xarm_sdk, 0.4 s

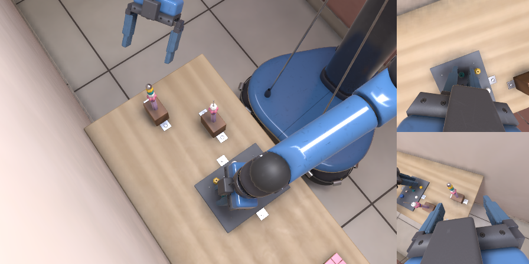R 587 -249 194, 62 30 -72, 43 -90 0, 94. L 659 88 40, 29 -21 -93, -59 -80 0, 26. Base. Camera 795 181 1002, -19 -25 -95, -76 66 -2
right.set_servo_cartesian([587.2, -248.5, 193.7, -180.0, -43.6, 25.3])
right.set_gripper_position(850)
left.set_servo_cartesian([658.9, 87.7, 40.2, -179.8, -21.1, -36.5])
left.set_gripper_position(233)
base.move(0.0, 0.0, 0.0)

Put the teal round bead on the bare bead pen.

right.set_servo_cartesian([587.4, -248.5, 193.6, -180.0, -43.6, 25.3])
left.set_servo_cartesian([658.8, 88.6, 26.7, -179.8, -21.2, -36.5])
base.move(-0.1, -0.1, 0.0)
